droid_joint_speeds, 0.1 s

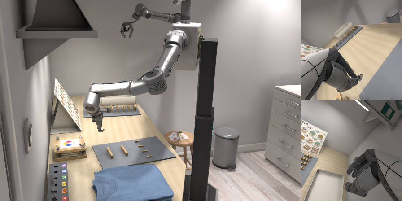R joints 52 95 -31 131 83 -71 46, 550 -365 552, 0 -1 -100, 99 17 0, 22, tips 15 32 134, 26 70 136, 7 70 135, -11 43 71. L joints 2 67 -16 92 109 -65 -81, 446 491 115, 3 -9 -100, -25 96 -9, 0, tips 17 -42 134, 19 -55 135, 7 -48 67, -11 -46 60. Torso joints 904. Base. Camera -171 1937 772, 21 -93 -30, -97 -23 2

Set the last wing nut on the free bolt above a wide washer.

[0.00, 0.01, 0.00, 0.00, 0.00, 0.00, 0.00, 0.79, 0.000, 0.000, 0.000, 0.000, 0.000, 0.000, 0.000, 0.000, 0.000, 0.000, 0.000, 0.000, 0.45, -0.19, -0.02, -0.56, -0.08, 0.01, 0.33, 1.00, 0.000, 0.000, 0.000, 0.000, 0.000, 0.000, 0.000, 0.000, 0.000, 0.000, 0.000, 0.000, 0.000, 0.000, 0.000, 0.00]
